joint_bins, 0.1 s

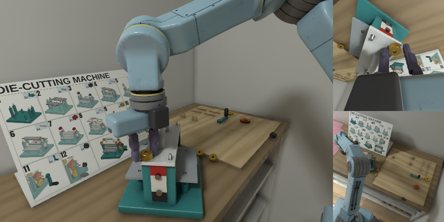R joints 13 33 62 100 -54 79 -132, 477 236 144, -1 0 -100, 21 98 0, 30. Torso joints 453. Base. Camera 227 464 336, 64 -70 -32, -75 -66 -3

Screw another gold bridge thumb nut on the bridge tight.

124 125 122 129 134 125 158 62 128 128 128 128
